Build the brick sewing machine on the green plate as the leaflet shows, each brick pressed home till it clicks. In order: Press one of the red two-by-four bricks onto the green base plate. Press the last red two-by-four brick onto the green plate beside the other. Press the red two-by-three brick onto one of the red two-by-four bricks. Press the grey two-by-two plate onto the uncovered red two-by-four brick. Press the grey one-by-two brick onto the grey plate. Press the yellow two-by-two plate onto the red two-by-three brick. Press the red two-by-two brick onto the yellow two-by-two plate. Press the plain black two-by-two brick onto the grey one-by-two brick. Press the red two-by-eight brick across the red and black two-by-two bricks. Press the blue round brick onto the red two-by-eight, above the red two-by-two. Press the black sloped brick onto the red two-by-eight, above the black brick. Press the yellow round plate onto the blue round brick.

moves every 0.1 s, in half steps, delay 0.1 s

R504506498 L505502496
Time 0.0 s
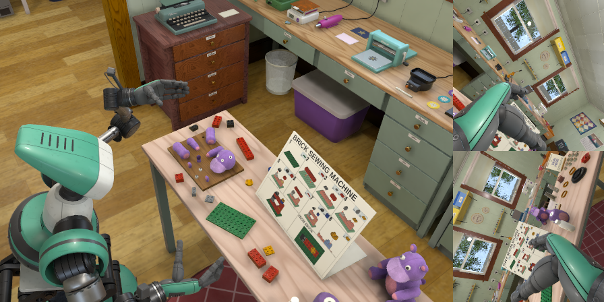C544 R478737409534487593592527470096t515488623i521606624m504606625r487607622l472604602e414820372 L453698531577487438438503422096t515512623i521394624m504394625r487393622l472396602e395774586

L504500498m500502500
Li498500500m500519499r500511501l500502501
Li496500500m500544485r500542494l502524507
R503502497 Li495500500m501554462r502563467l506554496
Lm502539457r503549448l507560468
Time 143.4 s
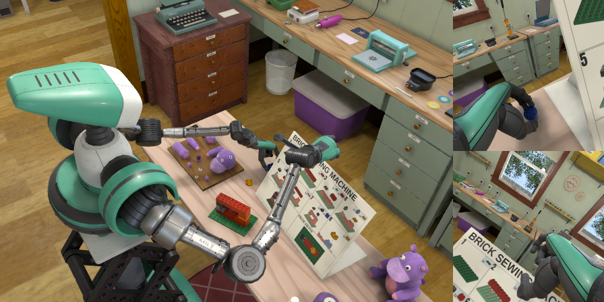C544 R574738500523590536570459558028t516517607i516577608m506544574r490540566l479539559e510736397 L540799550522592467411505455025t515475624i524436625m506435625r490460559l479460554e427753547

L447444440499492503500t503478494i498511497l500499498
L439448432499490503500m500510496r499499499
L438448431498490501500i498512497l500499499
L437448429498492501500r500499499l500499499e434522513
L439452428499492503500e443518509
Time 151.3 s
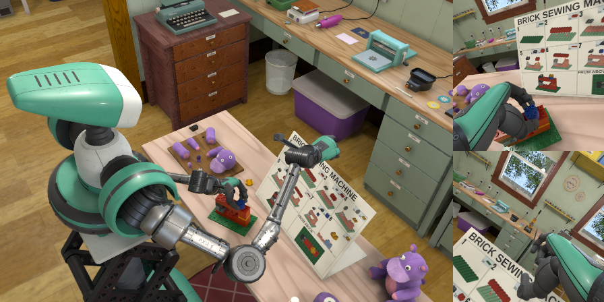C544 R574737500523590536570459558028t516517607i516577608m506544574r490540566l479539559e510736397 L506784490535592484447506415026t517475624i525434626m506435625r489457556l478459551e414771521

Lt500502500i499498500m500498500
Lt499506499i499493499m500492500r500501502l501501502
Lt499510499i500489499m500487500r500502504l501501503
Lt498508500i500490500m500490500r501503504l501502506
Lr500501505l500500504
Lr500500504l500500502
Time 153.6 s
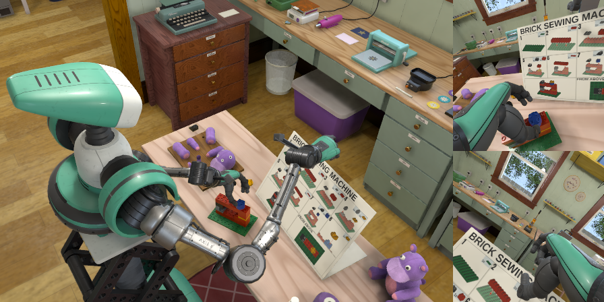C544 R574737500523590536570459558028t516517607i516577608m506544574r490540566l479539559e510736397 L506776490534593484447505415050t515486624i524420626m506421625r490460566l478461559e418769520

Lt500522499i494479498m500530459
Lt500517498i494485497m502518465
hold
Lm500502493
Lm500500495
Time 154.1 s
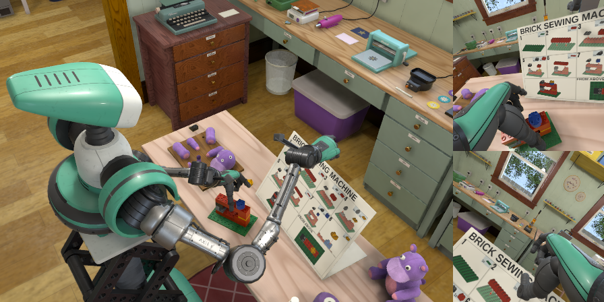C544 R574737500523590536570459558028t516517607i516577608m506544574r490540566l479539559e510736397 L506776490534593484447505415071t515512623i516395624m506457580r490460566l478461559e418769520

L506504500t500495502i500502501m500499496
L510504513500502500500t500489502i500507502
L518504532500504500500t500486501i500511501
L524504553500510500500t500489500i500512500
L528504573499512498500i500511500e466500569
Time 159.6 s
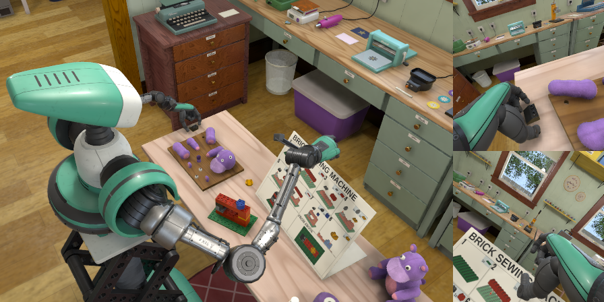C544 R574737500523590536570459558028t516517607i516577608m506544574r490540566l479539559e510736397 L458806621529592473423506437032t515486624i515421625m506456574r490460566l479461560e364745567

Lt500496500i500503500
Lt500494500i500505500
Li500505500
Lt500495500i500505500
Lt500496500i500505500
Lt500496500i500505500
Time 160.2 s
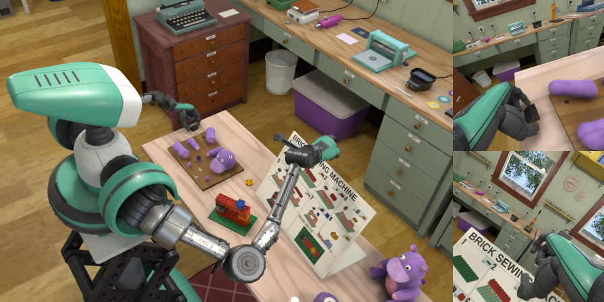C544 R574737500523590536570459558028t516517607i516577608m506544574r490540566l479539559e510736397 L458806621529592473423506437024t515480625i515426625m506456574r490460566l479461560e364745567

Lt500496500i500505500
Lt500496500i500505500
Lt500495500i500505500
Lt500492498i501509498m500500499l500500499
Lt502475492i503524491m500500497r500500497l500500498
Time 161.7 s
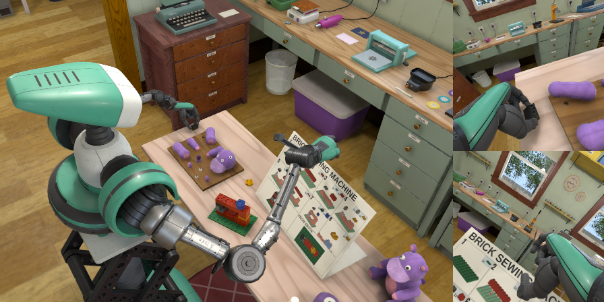C544 R574738500523590536570459558028t516517607i516577608m506544574r490540566l479539559e510736397 L458804620529592473423506437013t515472624i515432625m506456565r490459558l479460553e363744568

L516438465m500499498r500499499l500499499
L523434442500496500500
L528438423499496498500
L531440413497496499500r499498499
L533442412496496502500
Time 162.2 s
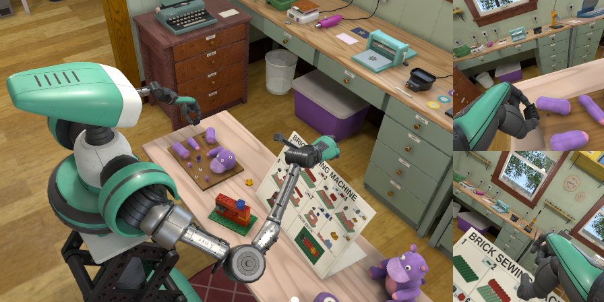C544 R574737500523590536570459558028t516517607i516577608m506544574r490540566l479539559e510736397 L462787607530592475425506434013t515472624i515432625m506455563r490458556l478458551e356736570

L533446412498494501500
L534456410498494501500
L533476404498494501500
L533492399498494501500
L534502396498492501500
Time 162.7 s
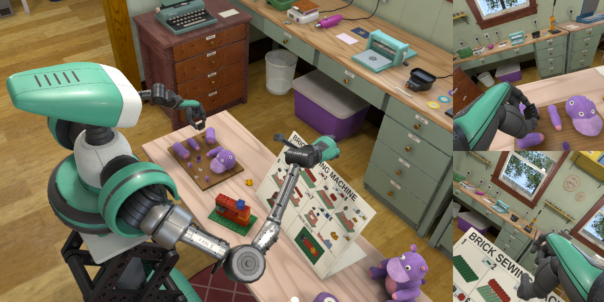C544 R574737500523590536570459558028t516517607i516577608m506544574r490540566l479539559e510736397 L468774583531592476429506430013t515472624i515432625m506455563r490457556l478458551e355735569

L534504396498492501500
L533506397498492501500
L532506395498492501500e510536478
L532504395498492501500
L532504395498494501500
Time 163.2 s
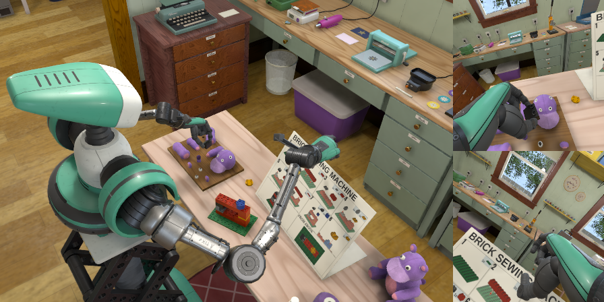C544 R574738500523590536570459558028t516517607i516577608m506544574r490540566l479539559e510736397 L476774554533592477434505425013t515472624i515432625m506455563r490457556l478458551e365751563

L533504397498494501500
L532504395500492500500
L532504395500492500500
L532504395498492501500e536530457
L533504397498492501500
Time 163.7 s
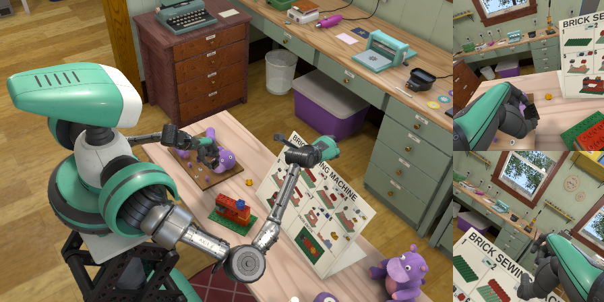C544 R574737500523590536570459558028t516517607i516577608m506544574r490540566l479539559e510736397 L483774526534592479439505421013t515472624i515432625m506455563r490457556l478458551e383766550

L532504400500494500500
L529506410500494500500
L524512423500494500500
L518520445
L512524467e480504500
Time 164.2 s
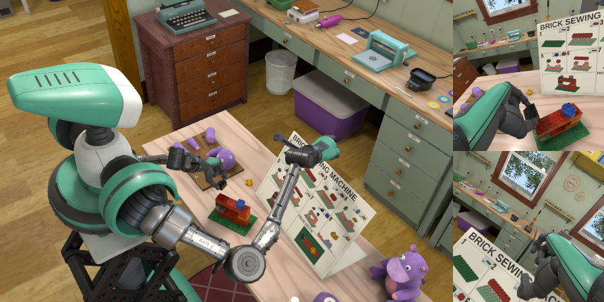C544 R574738500523590536570459558028t516517607i516577608m506544574r490540566l479539559e510736397 L490775503535592482444505417013t515472624i515432625m506455563r490457556l478458551e400772534

L508518484498500501500e475500513
Lt504460480i508543477
hold
hold
hold
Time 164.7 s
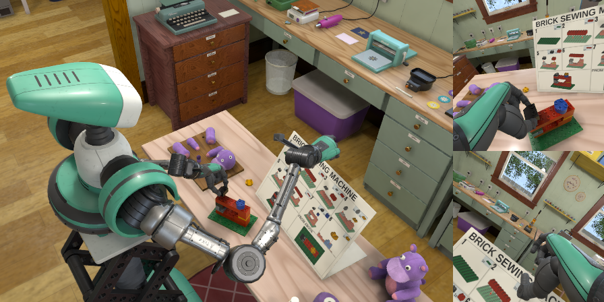C544 R574737500523590536570459558028t516517607i516577608m506544574r490540566l479539559e510736397 L490778500535592481444504417013t515472624i515432625m506455563r490457556l478458551e401773532

hold
L505506502
hold
hold
hold
L500512496500492500500
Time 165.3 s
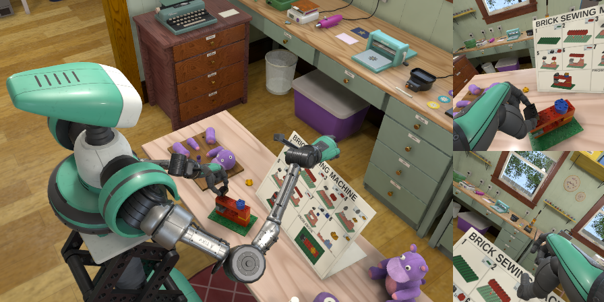C544 R574737500523590536570459558028t516517607i516577608m506544574r490540566l479539559e510736397 L490778500535592481444504417013t514472624i516432625m506455563r490457556l478458551e401773532

L497522493500486500500
L500526494500488500500
L503526497
L504522498
L502516499
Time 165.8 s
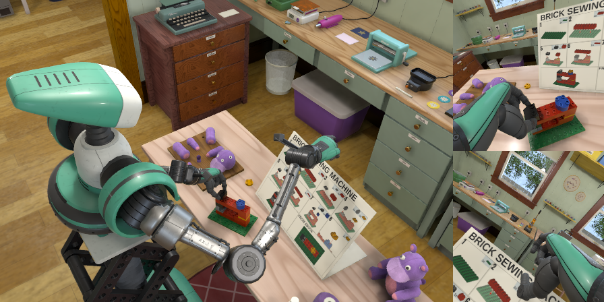C544 R574737500523590536570459558028t516517607i516577608m506544574r490540566l479539559e510736397 L490782499537592484450504413013t514472624i516432625m506455563r490457556l478458551e400774529

L504510498
hold
hold
L504512500
L504516500
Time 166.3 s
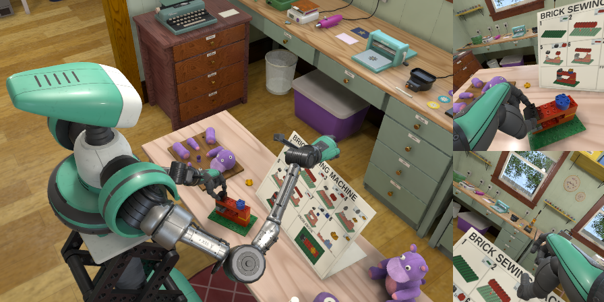C544 R574737500523590536570459558028t516517607i516577608m506544574r490540566l479539559e510736397 L489783499537592484450505413013t514471624i516432625m506455563r490457556l478458551e399774529

L504518500
L504522500t506461481
L504524500
L504524500
hold
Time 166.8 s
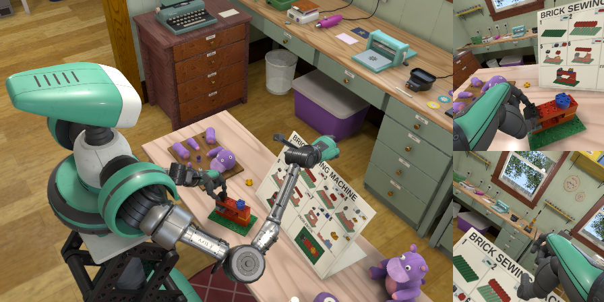C544 R573737500523590536570459558028t516517607i516577608m506544574r490540566l479539559e510736397 L489784499538591484450505413013t515471624i516432625m506455563r490457556l478458551e398774529

Lt505460480i507543478
hold
hold
L506502500500500500500
hold
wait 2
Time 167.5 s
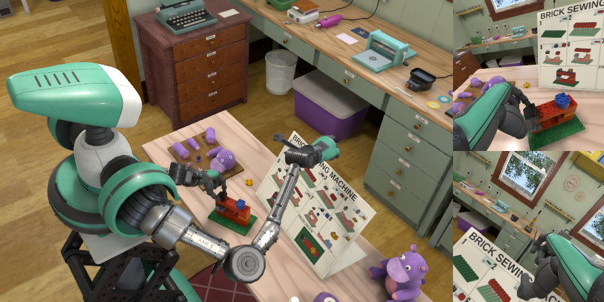C544 R574738500523590536570459558028t516517607i516577608m506544574r490540566l479539559e510736397 L490784499538591483450505414013t515471624i515431625m506455563r490457556l478458551e398774529

hold
Lt504471488i505532487
Lt501491498i501510498
Lt500501500i500499500
Li501498500
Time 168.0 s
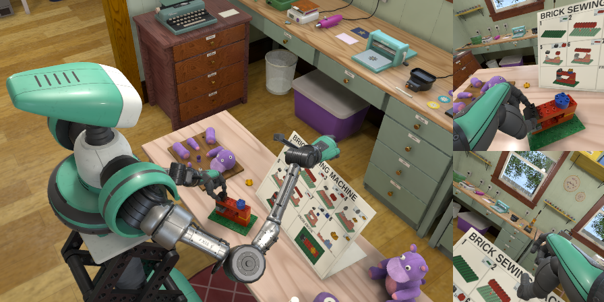C544 R574737500523590536570459558028t516517607i516577608m506544574r490540566l479539559e510736397 L490784499538591483450505414014t515472624i515431625m506455563r490457556l478458551e398774529

Lt500501500i500498500
Lt500501500i500498500
Lt500507500i500494500m500501502r500501502l500500501
Lt500515500i500489500m500501506r500502504
Lt500511500i500493500r501503505l501502505
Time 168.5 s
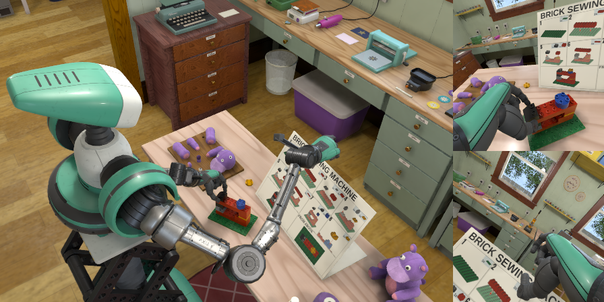C544 R574737500523590536570459558028t516517607i516577608m506544574r490540566l479539559e510736397 L490784499538591483450505414023t515478624i515425625m506456564r490458557l478458552e398774529

Li500498500m500500506r500501506l500501503
L504506498t500501500m500500506l501503504
L504510500501500502500r500499503l501502503
L503512501500498504500t500499500r500500502l501501504
L504504500m500500501r500500502l500500502
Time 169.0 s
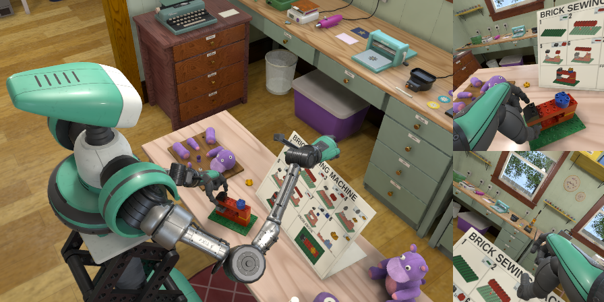C544 R574737500523590536570459558028t516517607i516577608m506544574r490540566l479539559e510736397 L489785499537591484450505413033t515487624i515420625m506456573r490459564l479462558e398774529

R502506499 L504492500501500502500l500499501
R488512498498502501500 L504476500
R471520497496506502500 L505466507502502499500
R452528494495508504500 L505464528506506500500r500501500
R437534494495510504500 L505470554512512502500
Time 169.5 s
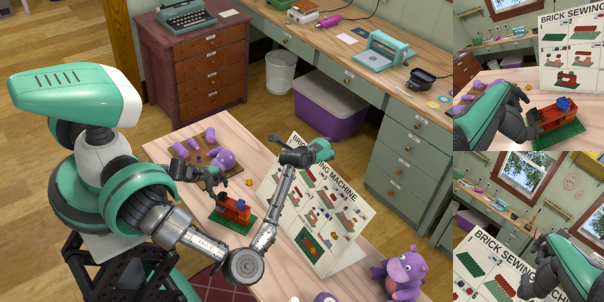C544 R569740499523591534572460557028t516517607i516577608m506544574r490540566l479539559e509736395 L490779501536592484449505414033t515486624i515420625m506456574r490459566l479461559e400774529

R422542494493512505500 L506486580513514501500e450478582
R413546493492514508500 L505500600514516498500e429470595
R409550495492516508500 L504504607514516498500e418464593
R411554501490516508500 L504504607514514498500e415458586
R420560516491520510500 L506502606514514498500
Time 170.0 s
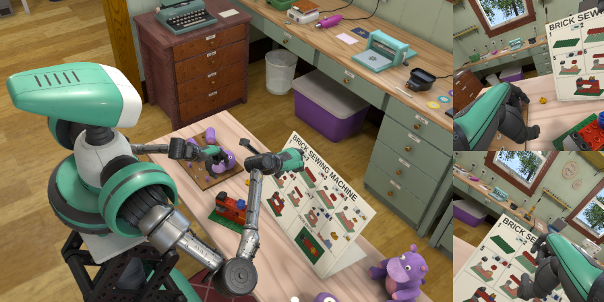C544 R546751497523594526581467549028t516517607i516577608m506544574r490540566l479539559e504741390 L490776525535593491438516423033t515486624i515420625m506456574r490460566l479461559e393768546

R429568532490522513500 L506502606514514498500
R434572543490522513500 L505504609514514496500
R437572546488524514500 L505504609514514496500
R437572546488524514500 L504504607514514498500
R440574547490524513500e476542608 L504504607514514498500e425426553
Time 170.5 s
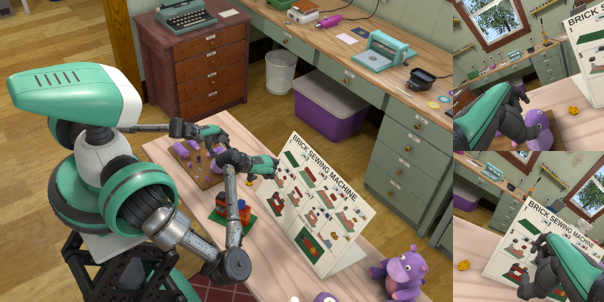C544 R526768506516598514592480533028t516517607i516577608m506544574r490540566l479539559e501753405 L490776554536593499429527435033t515486624i515420625m506456574r490460566l479461559e380757561

R447576550490524513500e472534608 L504504607514514496500e429424547
R460574560490524513500e465528612 L505502604512512497500
R485568573493522514500e465516617 L505504594512512497500
R508564581495522513500e469502617 L504504581512512497500
R517562577496518510500 L501504560512510497500
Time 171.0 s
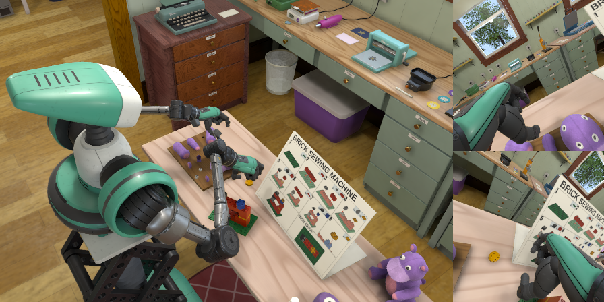C544 R515786522506600503599493513028t516517607i516577608m506544574r490540566l479539559e493761429 L490776581538592505422535449033t515486624i515420625m506456574r490460566l479461559e372744571

R520558568497514508500 L504504542509508496500
R516552548499510507500 L504504520
R512544528500508504500
R509528511 L504504500
hold
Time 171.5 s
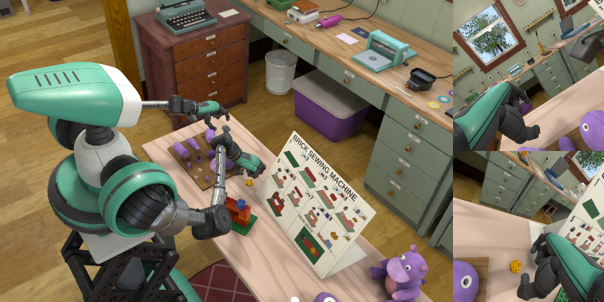C544 R517799536500600500600500502028t516517607i516577608m506544574r490540566l479539559e488759447 L490776588541591508420539455033t515486624i515420625m506456574r490460566l479461559e370740573

hold
hold
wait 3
R501504497
hold
hold
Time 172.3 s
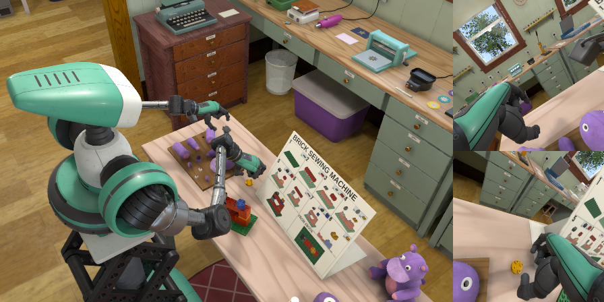C544 R517799536501600500600499502028t516517607i516577608m506544574r490540566l479539559e488759448 L490776588541591508420539455033t515486624i515420625m506456574r490460566l479461559e370740573

R504508498
R504520500
R503536501499500503500
R503548501
R503554501
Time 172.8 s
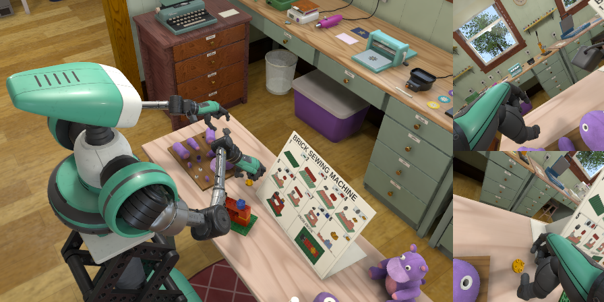C544 R517803536500600500600500502028t516517607i516577608m506544574r490540566l479539559e487760448 L490776588541591508420539455033t515486624i515420625m506456574r490460566l479461559e370740573

R503546501
R503536501
hold
R502510499
hold
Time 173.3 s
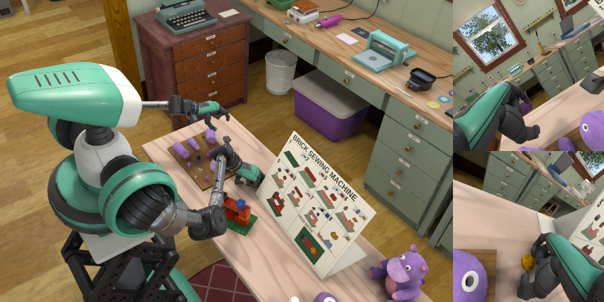C544 R518812536500600500600500502028t516517607i516577608m506544574r490540566l479539559e485761448 L490776588541591508420539455033t515486624i515420625m506456574r490460566l479461559e370740573

hold
R504504498t500506499i500495500
hold
Ri500495500
R503502501t501502500i501495500
Ri501495500
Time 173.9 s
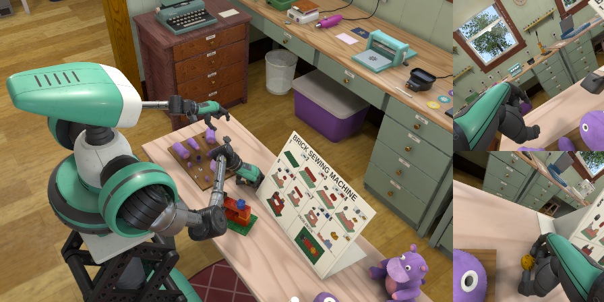C544 R518812536500600500600500502020t516522606i517572607m506544574r490540566l479539559e485761448 L490776588541591508420539455033t515486624i515420625m506456574r490460566l479461559e370740573

Ri500495500
Rt500503500i500495500
R502502499t500501500i499500500
Rt500502500i500498499m500500499
Rt500503499i501497498m500500497r500500497l500500497
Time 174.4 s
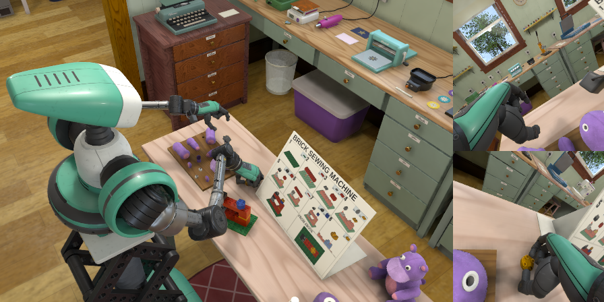C544 R517812536500600500600500502016t517524606i517567608m506544574r490540566l479539559e485761448 L490776588541591508420539455033t515486624i515420625m506456574r490460566l479461559e370740573

hold
Rt500503499i501495499m500500497r500500497
R504504498m500500497r500500497l501501498
Rm500500497l501501498
Rt500503498m500500497r500501497l500501498
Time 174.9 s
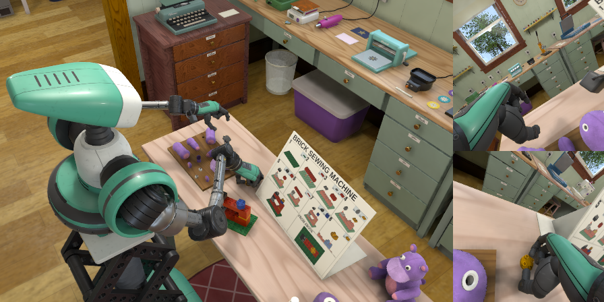C544 R517811536500600500600500502015t517525607i518567608m506544569r490540561l479540556e485761448 L490776588541591508420539455033t515486624i515420625m506456574r490460566l479461559e370740573

R503504501
Rt500504498i501494498m500500497r500501497l500500498
hold
Rm500500497r500501498l500501498
hold
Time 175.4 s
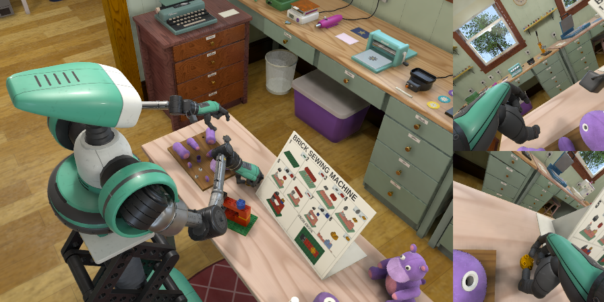C544 R517811536500600500600500502015t517525607i518567608m506544565r490541558l478540553e485761448 L490776588541591508420539455033t515486624i515420625m506456574r490460566l479461559e370740573

hold
R504488498m500501499r500501499l500501499
R504472498500498500500
R503452497500494500500
R500438494500488500500
R500422489500478500500
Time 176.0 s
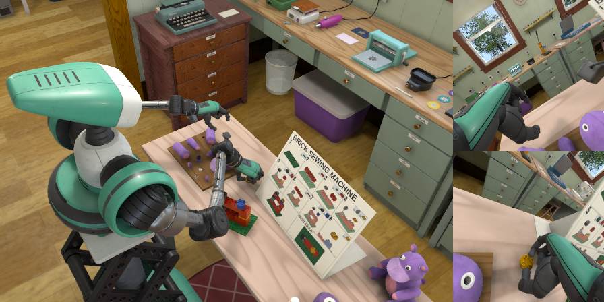C544 R517805536500600500600500504015t517526607i518567608m506545563r490542556l478542551e486760447 L490776588541591508420539455033t515486624i515420625m506456574r490460566l479461559e370740573

R501416487500468500500
R502412484500464500500e530484483
R499416481500462500500e531480485
R499432477500462500500e526484480
R496454469500462500500
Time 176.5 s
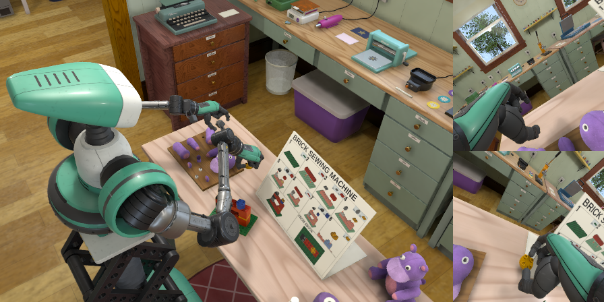C544 R517784533501600501596499528015t517526607i518567608m506545563r490542556l478542551e495758439 L490776588541591508420539455033t515486624i515420625m506456574r490460566l479461559e370740573

R494478461500462500500
R493494453501462502500
R494504450501462502500
R493504448501462502500
R491506443500462500500
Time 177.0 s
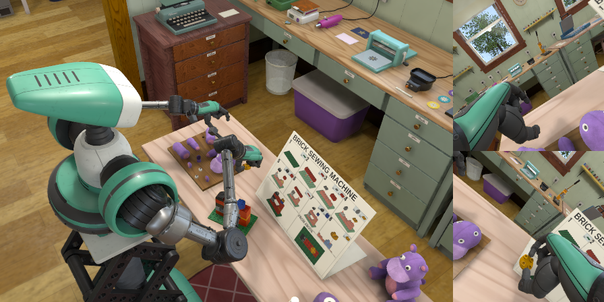C544 R514774521501600502578498562015t517526607i518567608m506545563r490542556l478542551e499757422 L490776588541591508420539455033t515486624i515420625m506456574r490460566l479461559e370740573

R490506435500464500500
R485506417501472502500
R483506403499480503500
R484510405499486503500
R487514419499488503500
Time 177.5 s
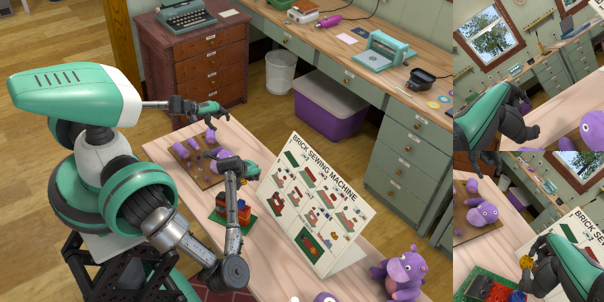C544 R511774505501600503559497581015t517526607i518567608m506545563r490542556l478542551e499751396 L490776588541591508420539455033t515486624i515420625m506456574r490460566l479461559e370740573

R491522443499492503500
R496526465
R499520483
R503510492
hold
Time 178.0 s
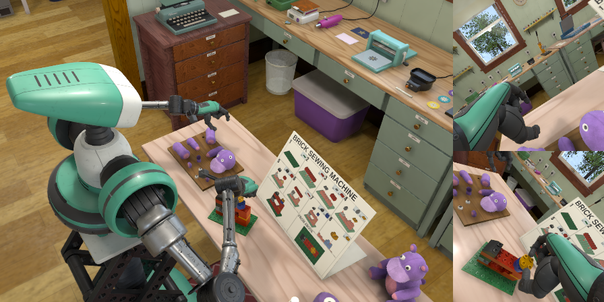C544 R507778489500600503552497585015t517526607i518567608m506545563r490542556l478542551e496743379 L490776588541591508420539455033t515486624i515420625m506456574r490460566l479461559e370740573

hold
R510514502504496509500
R515522505510494518500
R514526503509496516500
R509526501507498510500
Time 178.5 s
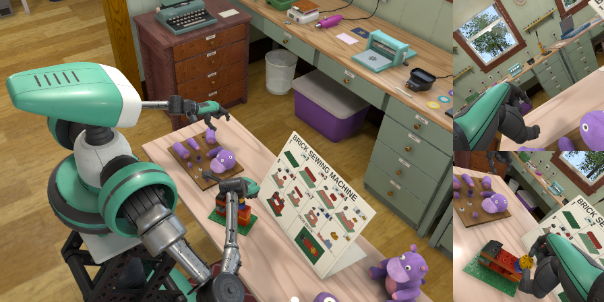C544 R508780489494600506551498586015t517526607i518567608m506545563r490542556l478542551e495742378 L490776588541591508420539455033t515486624i515420625m506456574r490460566l479461559e370740573

R504522498
R504518498
hold
hold
hold
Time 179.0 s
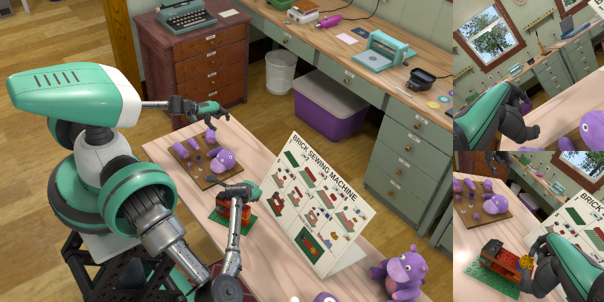C544 R509783490490599509550497586015t517526606i518567608m506545563r490542556l478542551e494742377 L490776588541591508420539455033t515486624i515420625m506456574r490460566l479461559e370740573

R504514498t500506498i501491496m500500501l501499500
R503518497t501511496i502487493
R503522497i502486493
R501522497i502487494m500500499
R501524497
R503526497
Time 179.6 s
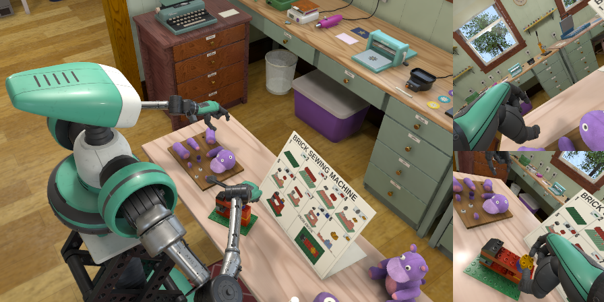C544 R509784490490599510550496586015t517526606i517567607m506545564r490542556l478541551e494742377 L489776588541591508420540455033t515486624i515420625m506456574r490460566l479461559e370740573

R503526497
hold
hold
R508504499500500500500
hold
hold
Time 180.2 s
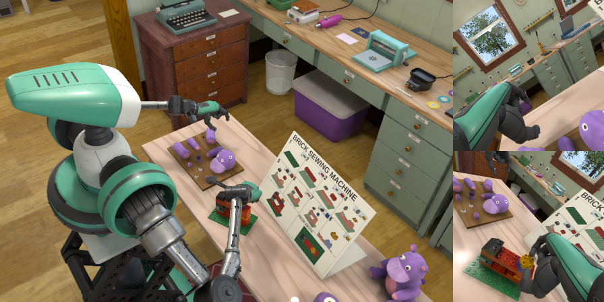C544 R509784490490599510550496586015t517526606i517567608m506545563r490542556l478541551e494742377 L489776588541591508420539455033t515486624i515420625m506456574r490460566l479461559e370740573

hold
hold
R506502498500500500500
hold
hold
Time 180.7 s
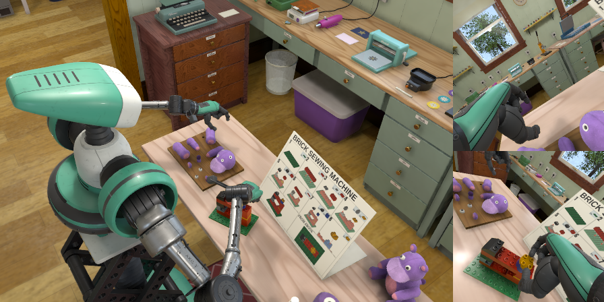C544 R509784490491599510550496586015t518526607i517567608m506545563r490542556l478541551e494742377 L490776588541591508420539455033t515486624i515420625m506456574r490460566l479461559e370740573

hold
hold
Rt500507497i501492497
Rt500501500i500499500
Rt500499500i500501500
Rt500498500i500502500
